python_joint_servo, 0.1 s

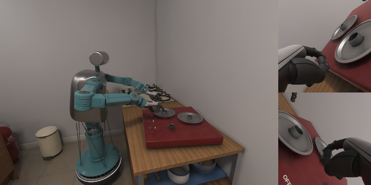R joints 88 97 -85 122 -138 32 -139, 520 -442 116, 37 -13 -92, 92 18 34, 0, tips 32 78 95, 29 110 121, 5 40 64. L joints 90 -5 -85 76 27 -58 59, 603 -179 98, 31 -14 -94, -78 53 -34, 0, tips 33 -78 95, 29 -109 121, 5 -40 64. Torso joints 194. Base. Camera 260 -1207 529, 17 94 -29, 98 -20 -5
right.servo_j([1.530, 1.695, -1.491, 2.137, -2.412, 0.556, -2.431])
right.gripper.move(0.000)
right.move_thumb(0.032, 0.078, 0.095)
right.move_index(0.029, 0.110, 0.121)
right.move_middle(0.005, 0.040, 0.064)
left.servo_j([1.568, -0.085, -1.488, 1.327, 0.477, -1.013, 1.025])
left.gripper.move(0.000)
left.move_thumb(0.033, -0.078, 0.095)
left.move_index(0.029, -0.109, 0.121)
left.move_middle(0.005, -0.040, 0.064)
torso.move(0.194)
base.move(0.000, 0.000, 0.000)

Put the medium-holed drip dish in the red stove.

right.servo_j([1.531, 1.692, -1.491, 2.139, -2.415, 0.562, -2.427])
left.servo_j([1.567, -0.081, -1.487, 1.331, 0.477, -1.011, 1.025])
left.move_index(0.030, -0.110, 0.121)
base.move(0.001, 0.002, 0.025)
